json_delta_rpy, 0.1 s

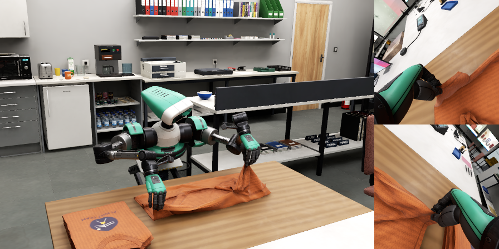R 746 -281 81, 0 0 -100, 100 0 0, 1, tips 14 35 125, 22 50 125, 4 52 127, -12 48 121, -28 49 109. L 717 180 193, -1 1 -100, -100 1 1, 0, tips 16 -39 125, 21 -51 126, 6 -48 126, -13 -47 122, -28 -49 109. Base. Camera 2044 -783 819, -87 42 -26, 43 90 1

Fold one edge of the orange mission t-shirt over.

{"right": {"position": {"x": 5.9, "y": 0.0, "z": -0.6}, "grip": 0.00}, "left": {"position": {"x": 6.7, "y": 0.5, "z": 0.2}}, "base": {"forward": -6.7, "left": 0.0, "turn_left": 0.0}}
